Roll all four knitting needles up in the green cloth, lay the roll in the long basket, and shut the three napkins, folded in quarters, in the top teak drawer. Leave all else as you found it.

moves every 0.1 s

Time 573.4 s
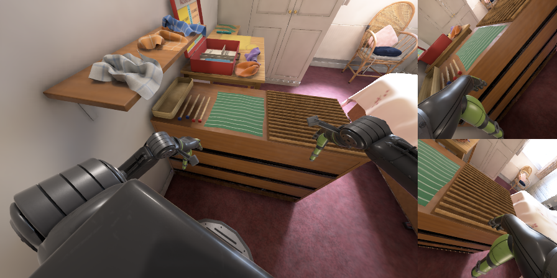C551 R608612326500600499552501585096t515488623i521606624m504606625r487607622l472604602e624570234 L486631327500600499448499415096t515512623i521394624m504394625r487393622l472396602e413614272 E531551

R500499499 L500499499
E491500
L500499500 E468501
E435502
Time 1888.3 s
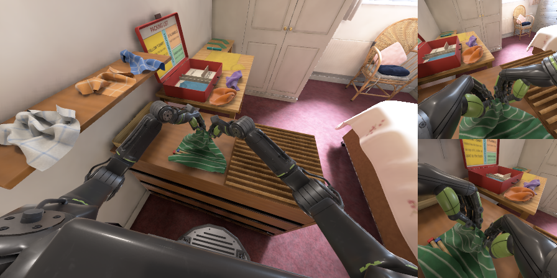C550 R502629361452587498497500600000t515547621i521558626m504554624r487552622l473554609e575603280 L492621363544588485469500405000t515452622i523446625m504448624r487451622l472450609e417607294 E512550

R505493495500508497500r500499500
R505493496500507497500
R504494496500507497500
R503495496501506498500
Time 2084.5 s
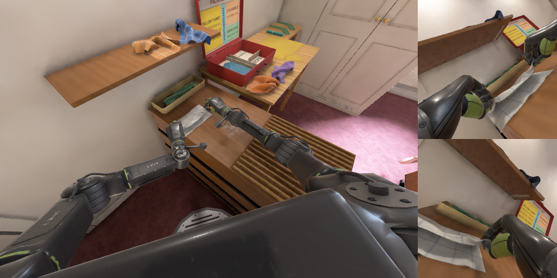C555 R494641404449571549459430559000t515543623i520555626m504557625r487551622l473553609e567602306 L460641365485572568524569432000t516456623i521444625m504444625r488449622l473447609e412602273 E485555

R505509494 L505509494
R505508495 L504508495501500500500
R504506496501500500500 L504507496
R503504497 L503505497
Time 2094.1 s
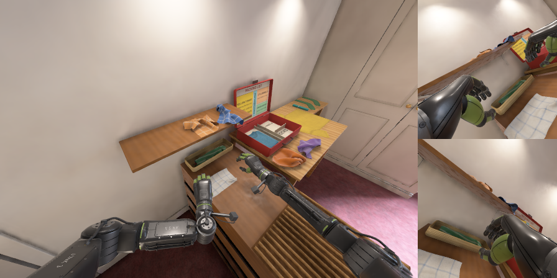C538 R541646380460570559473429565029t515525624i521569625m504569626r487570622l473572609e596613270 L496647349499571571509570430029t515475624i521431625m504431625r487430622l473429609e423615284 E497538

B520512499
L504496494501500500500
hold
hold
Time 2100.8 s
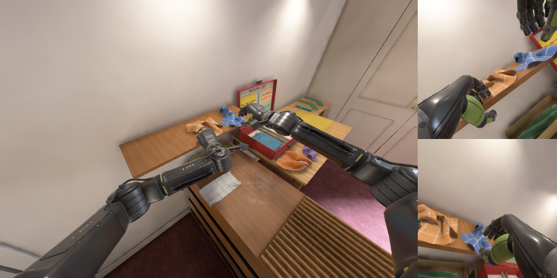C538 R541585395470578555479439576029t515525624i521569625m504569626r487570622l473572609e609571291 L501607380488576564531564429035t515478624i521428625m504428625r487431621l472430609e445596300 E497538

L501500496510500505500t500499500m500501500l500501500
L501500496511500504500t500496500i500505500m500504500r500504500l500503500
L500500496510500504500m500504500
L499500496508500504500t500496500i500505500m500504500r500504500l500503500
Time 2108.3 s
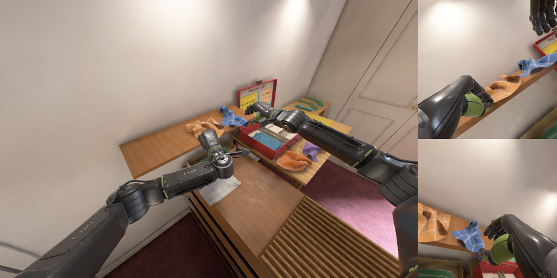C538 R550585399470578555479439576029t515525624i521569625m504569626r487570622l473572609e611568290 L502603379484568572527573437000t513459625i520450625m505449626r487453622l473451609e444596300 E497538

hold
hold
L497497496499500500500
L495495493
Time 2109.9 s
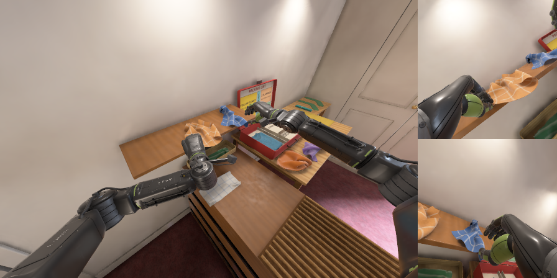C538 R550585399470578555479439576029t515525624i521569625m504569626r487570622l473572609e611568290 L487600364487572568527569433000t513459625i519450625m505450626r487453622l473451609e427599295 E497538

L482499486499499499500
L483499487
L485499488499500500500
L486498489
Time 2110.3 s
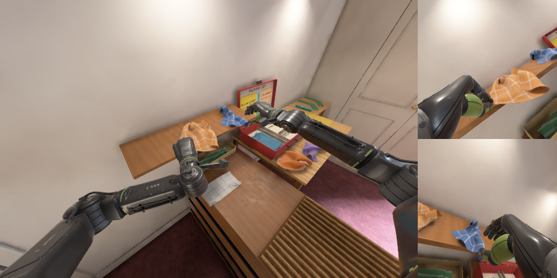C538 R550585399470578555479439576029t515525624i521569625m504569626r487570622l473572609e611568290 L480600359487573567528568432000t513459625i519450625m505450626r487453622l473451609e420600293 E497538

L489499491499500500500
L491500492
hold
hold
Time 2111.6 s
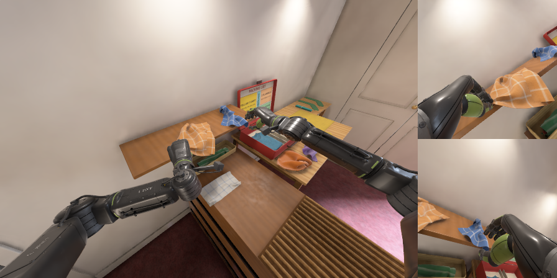C538 R549588392469577556477437575034t514522624i521571625m504571626r487572622l473573609e615572285 L477600356487573567528567431000t513459625i519450625m505450626r487453622l473451609e416600291 E497538

R495512473502498501500t500498500i500502500m500502499r500502500l500502500
R494512474502498501500
R492513475502498501500t500498500i500502500m500502500r500502500l499502500
R490513478502497500500
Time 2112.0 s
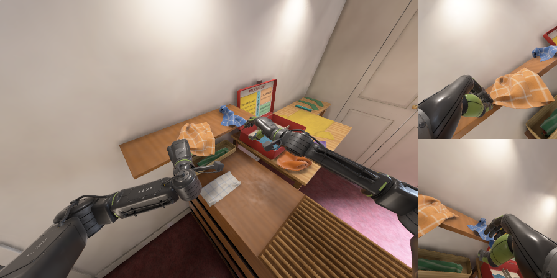C538 R547594380466575558476434572038t515520624i521573625m504574625r487574622l473576609e619579277 L477600356487573567528567431000t513459625i519450625m505450626r487453622l473451609e416600291 E497538

R488512481502497500500t500498500l500502500
R486513484502498501500t500499500i500501500l500501500
R484514486502498501500t500499500i500501500m500501500r501501500l500501500e496514496
R482515487502497501500e495515497
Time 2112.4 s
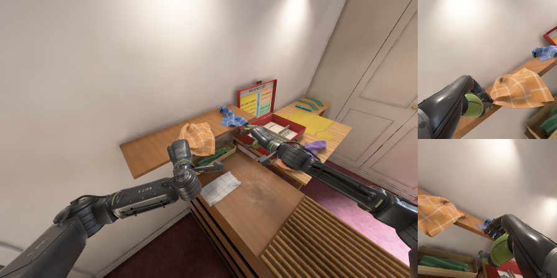C538 R542600374464573558475432569040t515519624i521574625m504574625r487575622l473577609e618585274 L477600357487573567528567431000t513459625i519450625m505450626r487453622l473451609e416600291 E497538

R482516487502497501500t500499500i500501500l500501500
R481517486502497501500r500501500
R481516486503497501500t500499500i500501500m500501500
R482516487503497501500
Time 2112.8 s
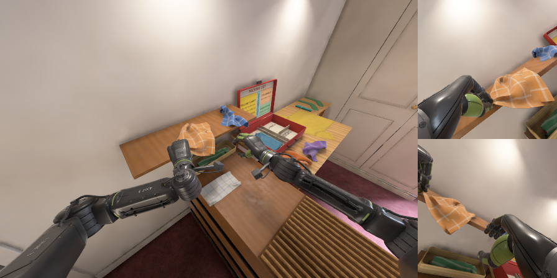C538 R534608368460570559473429565042t515518624i521576625m504575625r488576622l473578609e615594271 L477600356487573567528567431000t513459625i519450625m505450626r487453622l473451609e416600291 E497538

R483516488502497501500t500499500r500501500l500501500
R484514489502498501500
R486512490502498501500t500499500i500501500m500501500
R488510491502498500500
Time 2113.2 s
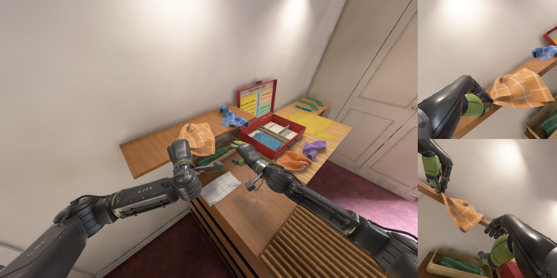C538 R527614363456567560472427562044t515517624i521576625m504576625r488577622l473579609e611603268 L477600357487573567528567431000t513459625i519450625m505450626r487453622l473451609e416600291 E497538

R491507493
R495504496501499500500
hold
R499499499
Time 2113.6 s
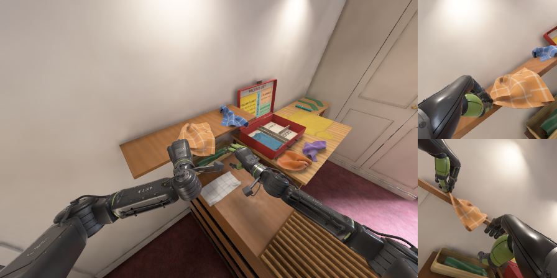C538 R525617362456566560471426560045t515517624i521577625m504577625r488577622l473579609e609606267 L477600357487573567528567431000t513459625i519450625m505450626r487453622l473451609e417600291 E497538

R499498499
hold
hold
R496499500503499502500i500499500m500499500
R492500501506498503500t500501500r500499500l500499500
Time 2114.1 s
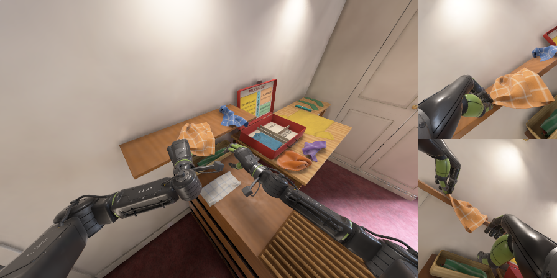C538 R524616362454564562472423558044t515517624i521576625m504576625r488577622l473579609e608607266 L477600357487573567528567431000t513459625i519450625m505450626r487453622l473451609e416600291 E497538

R489501501507497504500t500502500
R488500502509497505500t501500500r500498500l500498500
R487501503510497506500t500502500i500499500m500499500
R487502503510497506500t500499500i500500501
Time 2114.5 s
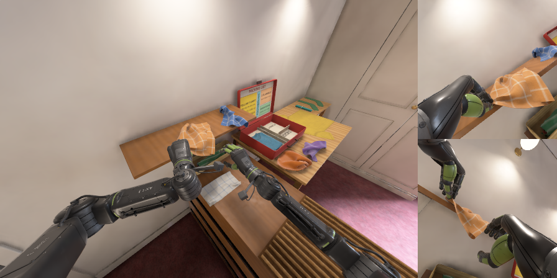C538 R518617364446551567475414546042t515519624i521575625m504575625r488575622l473577609e598618262 L477600357487573567528567431000t513459625i519450625m505450626r487453622l473451609e416600291 E497538

R488501503510497505500t500502500i500499500l500499500
R488501504510497505500i500497500m500498500r500499500l500499500
R489501505508497505500i500498499m500499500
R490500506506498504500t500502500i500498500m500498500r500498500l500499500
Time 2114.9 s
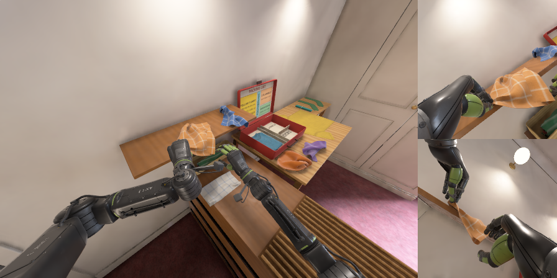C538 R514618367440538570480408533039t515520624i521573625m504574625r488574622l473576609e584626260 L477600357487573567528567431000t513459625i519450625m505450626r487453622l473451609e417600291 E497538

R492499507505499502500m500499500l500499500
R493498508504499502500t500502500i500499500m500498500l500498500
R493497509503499502500m500499500
R492497509502500501500t500499500r500499500
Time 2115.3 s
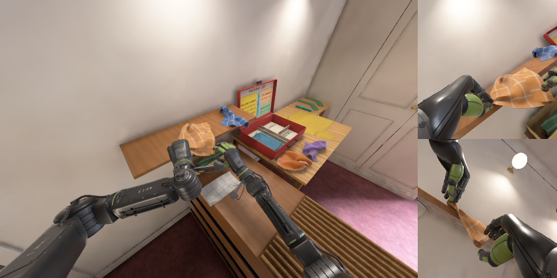C538 R510617371438533572482406528036t515522624i521572625m504572625r488573622l473574609e577628263 L477600357487573567528567431000t513459625i519450625m505450626r487453622l473451609e417600291 E497538

R492497508502500501500t500501500i500498500
R494496507t500499500i500501500r500498500l500499500
R496496505501500501500t500502500i500499500m500499500
R497496503t500504500i500497500m500496500r500497500l500497500
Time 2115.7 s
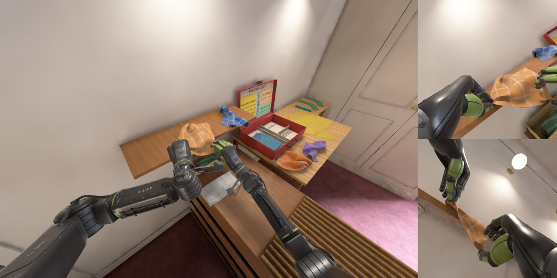C538 R508616374438530572483405526034t515522624i521571625m504572625r488571622l473573609e574628266 L477600356487573567528567431000t513459625i519450625m505450626r487453622l473451609e417600291 E497538

Rt500502500i500499500m500499500r500496500l500495500
R499498499t500503500i500496500m500496500r500496500
R500498499499499499500t500501500i500499500m500499500r500496500l500495500
R500498499t500501500r500497500
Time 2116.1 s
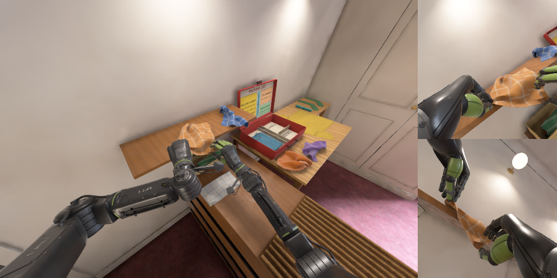C538 R508615374437531571483405526028t515525624i521568625m504568625r488566622l473567609e574627267 L477600356487573567528567431000t513459625i519450625m505450626r487453622l473451609e417600291 E497538

R500497499499500499500t500504500i500495500m500495500
R500498499498501499500i500495500r500496500l500497500
R500497499498500499500t499505500i500495500m500495500
R499498498499500499500t499504500i500495500m500495500r500495500l500495500
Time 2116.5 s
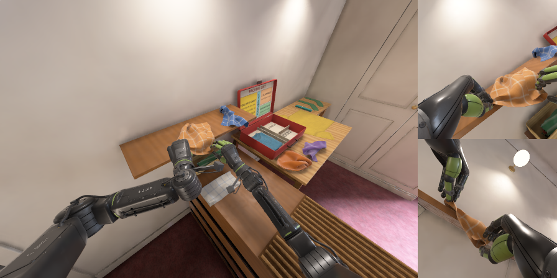C538 R508615374438534571481406529018t515530624i521563625m504563625r488561622l473564609e576626268 L477600356487573567528567431000t513459625i519450625m505450626r487453622l473451609e417600291 E497538

R500498499499500499500t500504500i500495500m500495500
Rt500504500
R500498499t500502500m500499500r500495500l500495500
Rt500502500i500499500m500499500r500495500l500495500
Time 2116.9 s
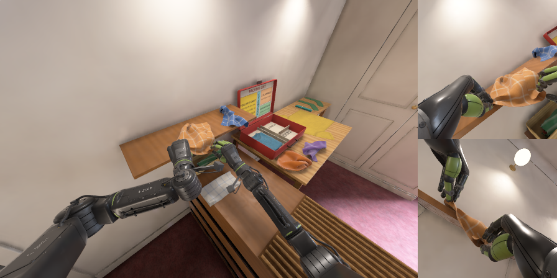C538 R508615374438535570481406530010t515533624i521559625m504559625r488558622l473560609e577626268 L477600356487573567528567431000t513459625i519450625m505450626r487453622l473451609e417600291 E497538

Ri500499500r500495500l500495500
Rt500502500i500498500m500499500
Rm500499500r500498500l500498500
Rm500498500
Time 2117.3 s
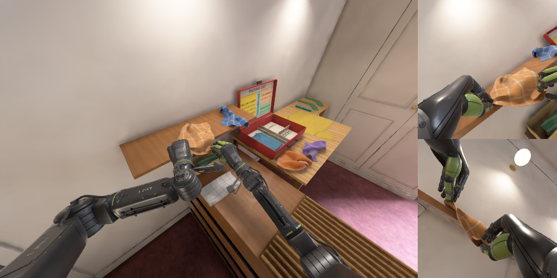C538 R508615374438535570481406530007t515535624i521557625m504557625r488552622l473554609e577626268 L477600356487573567528567431000t513459625i519450625m505450626r487453622l473451609e417600291 E497538

Rt500501500i500499500r500498500l500498500
Rt500499500i500502500m500502500r500505499l499504500
R501498499t500499500l500505500
Rr500505500
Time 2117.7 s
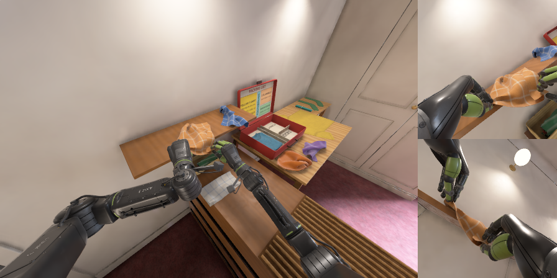C538 R508615374438535570481406530009t515535624i521558625m504559625r488556621l473558609e577626268 L477600356487573567528567431000t513459625i519450625m505450626r487453622l473451609e417600291 E497538

R500499499r500504501l500504500
hold
R499499499
R498498500
R496498501
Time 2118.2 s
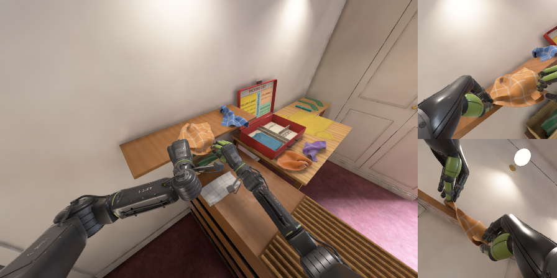C538 R508615374438535570481406530009t515535624i521558625m504559625r488559622l473561609e577626268 L477600356487573567528567431000t513459625i519450625m505450626r487453622l473451609e417600291 E497538

R496498502
R496499501
R497499500
R498499500
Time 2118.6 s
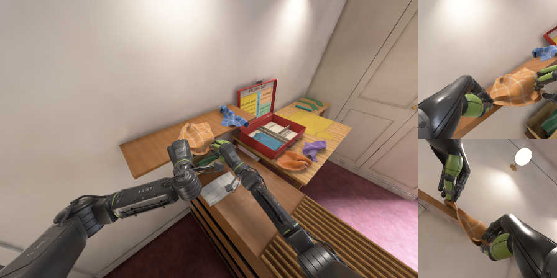C538 R506615375438535570481406530009t515535624i521558625m504559625r488559622l473561609e576626269 L477600356487573567528567431000t513459625i519450625m505450626r487453622l473451609e417600291 E497538

hold
hold
R500498499t500502500i500499500m500499500r500495500l500495500
Rr500494500l500494500
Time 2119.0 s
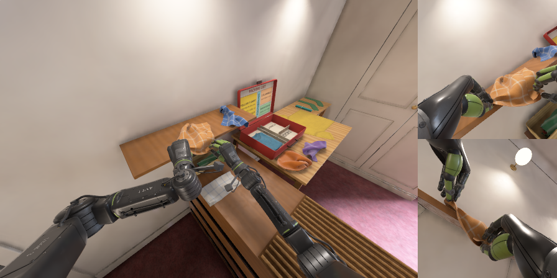C538 R506615376438535570481406530008t515536624i521558625m504558625r488557622l472558610e575626270 L477600356487573567528567431000t513459625i519450625m505450626r487453622l473451609e417600291 E497538

Rt500503500i500497500m500497500r500498499l500498500
Ri500499500m500499500r500497499l500497500
Rt500502499i500499499r500497500
Rt500502499i500499499m500499499r500496500l500496500
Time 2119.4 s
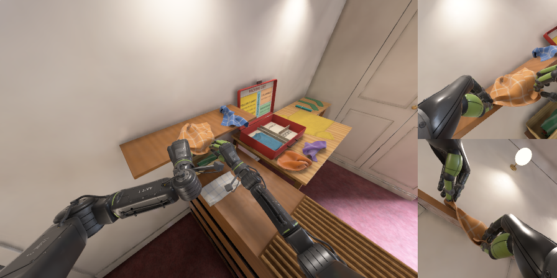C538 R506615376438535570481406530003t515538624i521556625m504557625r488552622l472554610e575626270 L477600356487573567528567431000t513459625i519450625m505450626r487453622l473451609e417600291 E497538

Ri500499500
Rm500499500
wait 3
Rt500505499i500497499m500499499
Rt501511497i500494498m501497499
Rt502517493i499491496m501495498
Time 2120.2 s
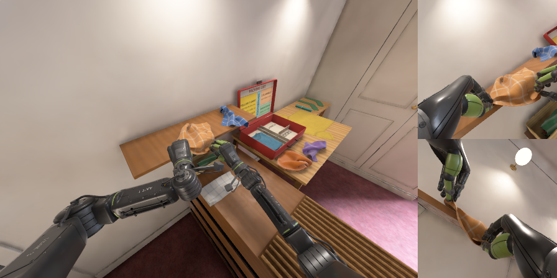C538 R506615376438535570481406530000t515541623i521555625m504556625r488551621l473552610e575626270 L477600356487573567528567431000t513459625i519450625m505450626r487453622l473451609e417600291 E497538

Rt502517493
Ri499490496
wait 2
R505497499499501499500 L502497499500501500500
R510495499497501498500 L504495499500502500500
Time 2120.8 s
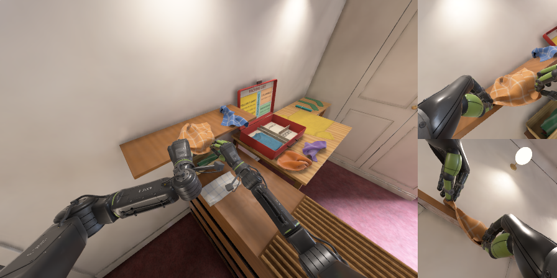C538 R507614375439536570480407531000t515542623i520555625m505556625r488551621l473552610e577625270 L477600357488574567527567431000t513459625i519450625m505450626r487453622l473451609e417600291 E497538

R514493499496502498500 L506494499501503500500
R516492499496502498500 L508494499501503501500
R517491500496502497500 L508494498500504501500
R518490501495502497500 L508494499500504501500
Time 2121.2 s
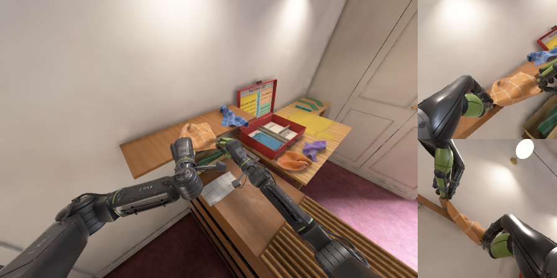C538 R514611376443543570478410538000t515542623i520555625m505556625r488551621l473552610e586621271 L481598356491573568523568430000t513459625i519450625m505450626r487453622l473451609e417599292 E497538

R518490501495503497500 L508493500501504501500e501494504
R518490502495503497500 L509494500500504501500
R516490504495502497500 L509495499500504501500
R515489506495503497500 L508496499500504500500
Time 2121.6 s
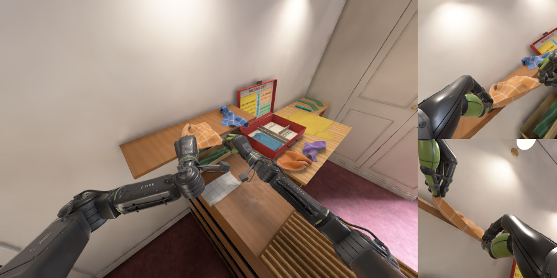C538 R522608377447551568476414545000t516542623i520555625m505556625r488551621l473552610e597612274 L485596357494573568518568429000t513458625i519450625m505450626r487453622l473451609e419597294 E497538

R514488508495504497500 L507496501500503500500
R513488510495504497500 L507496501500503500500
R514486512494505496500 L508496501500503500500
R515485513494506496500 L508497501500503501500
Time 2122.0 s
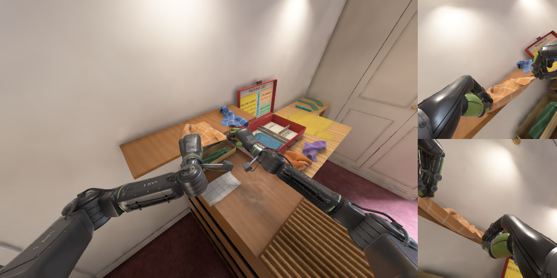C538 R527602382453558566475419554000t516542623i520555625m505555625r488551621l473552610e605601279 L490595358497573568514568428000t513458624i520449626m505450626r487453622l473451609e420597295 E497538

R516484514494507497500e513466516 L508497502499502501500
R516485514494507497500 L507497502499502500500
R516485514495507497500 L506497501499502500500
R514486512495506497500 L505498500500502500500
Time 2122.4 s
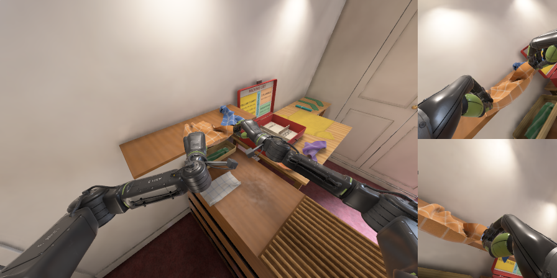C538 R533597387461565565478424562000t516546622i520554625m505552624r488551621l473552610e609588284 L493594359498574567512567427000t513458624i519449626m505450626r487453622l473451609e423596296 E497538

R507488508496504498500 L505498500500502500500e502495503
R505490506497503498500 L504498501500502500500
R502494502t499497503i501497501m499499502r500496500l500496500
Rm499498502 L500499499
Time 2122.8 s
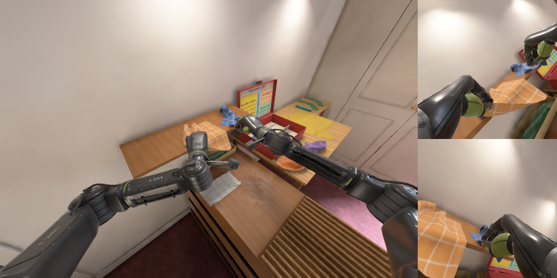C538 R537594390465569564479428566000t515544624i521555626m504552625r488549622l472550610e610581287 L495594360500574567510567427000t513458624i519449626m505450626r487453622l473451609e424595297 E497538

R499499498500500500500i500496500m500501501r500501500l500499500 L499499499500500500500
Rt501507497i499493497m500498499l500503499
Rt501507498i499493498
Rt500504499i500495499
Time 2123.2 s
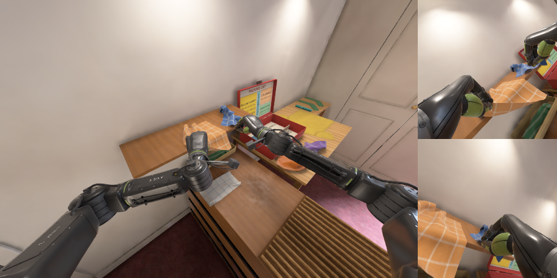C538 R537594390465569564479428566000t515544624i521553626m504550625r488551621l473552609e610581287 L495594360500574567510567426000t513458624i519449626m505450626r487453622l473451609e424595297 E497538

hold
Rt500502499i500496498m500499500
hold
hold
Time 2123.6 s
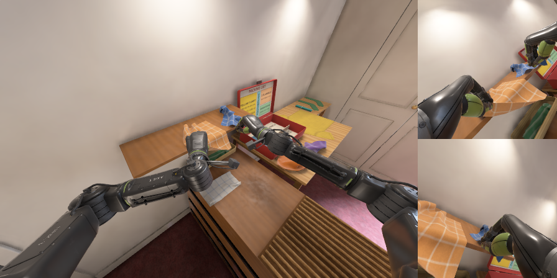C538 R537594390465569564479428566000t514541625i521550625m504550625r488551621l472552609e610581287 L495594360500574567510567426000t513458624i519449626m505450626r487453622l473451609e424595297 E497538

hold
R502502494502499500500i500500499l500501500
R506507490504498501500t500502499i500503500m500502500r500502500l500502501
R509510486505498502500t500492500i501511501m500511502r500508500l500508501
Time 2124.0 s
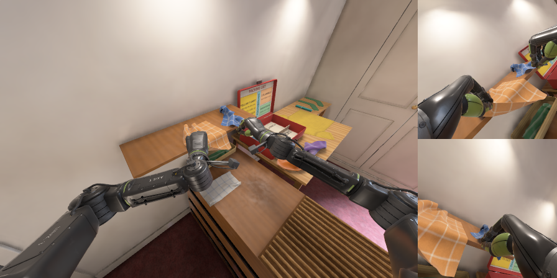C538 R538596387463566565478425563000t514540625i521551626m504551625r488552621l472554609e612584284 L495594360500574567510567426000t513458624i519449626m505450626r487453622l473451609e424595297 E497538

R509511484505498502500t500496499i500507500m500506500r500506500l500505500
R510513483506497502500t500485499i500515499m501512499r500512500l500510500
R509514483507497503500t500496500i500505500m500503500r500504500l500505500
R508514484507497503500t501488500i500513500m500514500r500512500l499513500
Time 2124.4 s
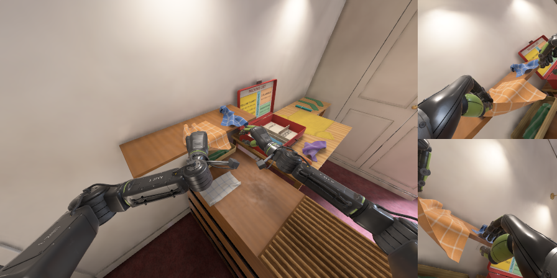C538 R543602380458558570479419555018t514530624i521564626m504562626r488562621l473564610e613595274 L495594360500574567510567426000t513458624i519449626m505450626r487453622l473451609e423595297 E497538

R507514485507497503500t501496500i500505500m500506500r500506500l500507500
R506514489507496503500t501486500i500514499m500514499r500512500l500515500
R503514492507496503500t500496500i500503500m500503500r500504500l500504500
R499512496507497503500t500489500i500510500m500511500r500512500l500510499
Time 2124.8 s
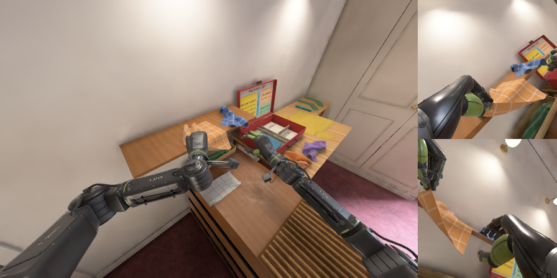C538 R543608376452549573479413545040t515519624i521574626m504574625r488574622l472577610e606609265 L493594359500574567510567427000t513458624i519449626m505450626r487453622l473451609e422595296 E497538

R495512497507497503500t500496500i500504500m500505500r500506500l500504499
R493513498508496504500t500492500i500508500m500509500r500509500l500508500
R491513499508496504500t500496500i500504500m500503500r500504500l500504500
R489513500508496504500t500493500i500506500m500506500r500506500l500506500e466521501
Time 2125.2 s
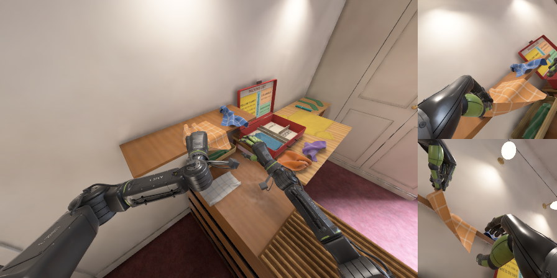C538 R542614376446538575483407534056t515511624i521583626m504583625r488583622l472585609e595620262 L495594360500574567510567426000t513458624i519449626m505450626r487453622l473451609e424595297 E497538

R488512500508495504500
R487512500508496504500t500495500i500505500m500505500r500505500l500504500
R488508502507497504500t500495500i500505500m500505500r500505500l500503499
R488506503505497504500t500496500i500504500m500504500r500504500l500503499
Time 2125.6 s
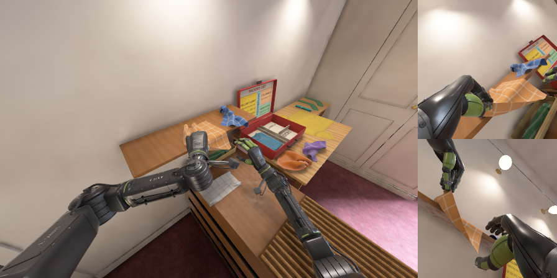C538 R537619377439526575487403523070t515505624i521589626m504589625r488590622l472590609e583626264 L495594360500574567510567426000t513458624i519449626m505450626r487453622l473451609e424595297 E497538

R489503504504497503500t500497500l500503499
R489500506503498501500r500501500
R488497509502499501500
R487496511502499501500
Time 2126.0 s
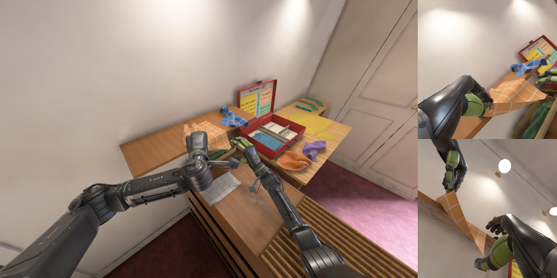C538 R532619381437521574489402518073t515503624i521590626m504591625r488591622l472593608e577626269 L495594360500574567510567426000t513458624i519449626m505450626r487453622l473451609e424595297 E497538

R486495512502499501500
R486494513
R487493512501500500500
R491493508
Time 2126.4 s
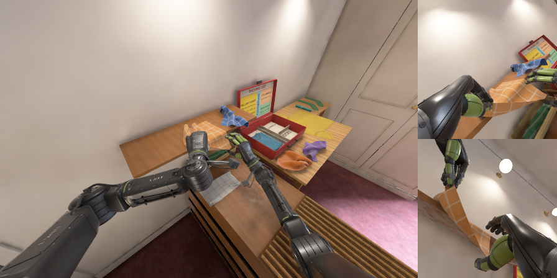C538 R527617386436519574489402516073t515503624i521590626m504591625r488591622l472593608e572623275 L495594360500574567510567426000t513458624i519449626m505450626r487453622l473451609e424595297 E497538

R494494505t500504500i500497500m500497500r500497500l500497501
R497495502500500500500t500502500i499500500m500499500
R498495499t500504500i500497500m500496500r500496500l500497501
R500495498t500505500i500496500m500495500r500496500l500496500
